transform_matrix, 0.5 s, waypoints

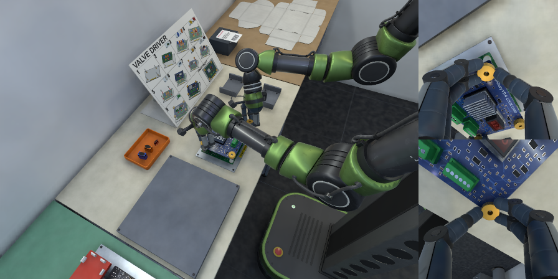R 452 -74 49, 0 0 -100, 70 -71 0, 13, tips 0 -15 145, 12 16 146, -12 15 146. L 566 84 49, 0 0 -100, 83 -55 0, 13, tips 0 15 144, 12 -15 145, -12 -15 146. Base. Camera 283 507 766, 30 -50 -81, -88 -46 -5
right matrix: 0.710 0.704 -0.001 0.452 0.704 -0.710 -0.001 -0.074 -0.002 0.000 -1.000 0.049; gripper: 0.013; thumb: 0.000 -0.015 0.145; index: 0.012 0.016 0.146; middle: -0.012 0.015 0.146
left matrix: 0.553 0.833 -0.004 0.566 0.833 -0.553 -0.002 0.084 -0.004 -0.002 -1.000 0.049; gripper: 0.013; thumb: 0.000 0.015 0.144; index: 0.012 -0.015 0.145; middle: -0.012 -0.015 0.146
base: 0.000 0.000 0.000

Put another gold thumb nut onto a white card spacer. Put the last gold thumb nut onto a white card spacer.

right matrix: 0.995 -0.101 0.001 0.454 -0.101 -0.995 -0.002 -0.074 0.001 0.002 -1.000 0.049; gripper: 0.000; thumb: 0.000 0.001 0.138; index: 0.012 0.003 0.141; middle: -0.012 0.000 0.141
left matrix: 1.000 0.015 -0.004 0.564 0.015 -1.000 -0.001 0.083 -0.004 0.001 -1.000 0.047; gripper: 0.000; thumb: 0.000 0.001 0.138; index: 0.012 -0.003 0.141; middle: -0.012 -0.004 0.141
